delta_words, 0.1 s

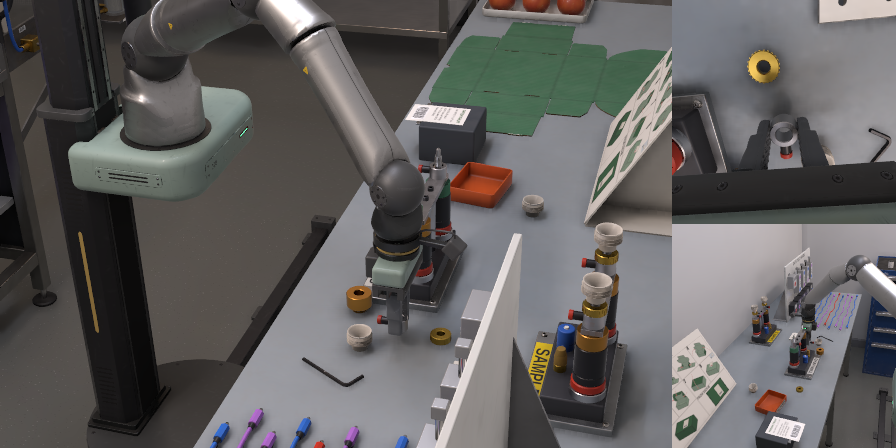R 57 964 1373, 0 100 0, -31 0 -95, 27. Base. Camera 999, -2 50 87, 100 4 0

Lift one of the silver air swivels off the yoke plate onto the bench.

R left 1 down 7 away 1 close 27 B500500500
